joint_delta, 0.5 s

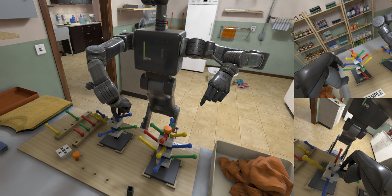R joints 86 1 -97 49 118 -110 -121, 442 -30 183, -1 -16 -99, -100 7 0, 0, tips 15 36 124, 16 57 125, 6 44 67, -10 40 59, -20 38 54. L joints 114 107 -105 136 79 -46 38, 356 333 312, 24 -34 -91, -97 0 -26, 18, tips 15 -24 124, 16 -70 125, 6 -44 74, -10 -40 66, -22 -39 60. Torso joints 379. Base. Camera 957 341 644, -79 -34 -50, -41 91 2

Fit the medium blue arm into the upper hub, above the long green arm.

R487496498491490508492500t505537480i508463477m500500500r500500500l501500500 L500499500500500500501499t500500500i500500500m500500500r500500500l501500499 B500500500
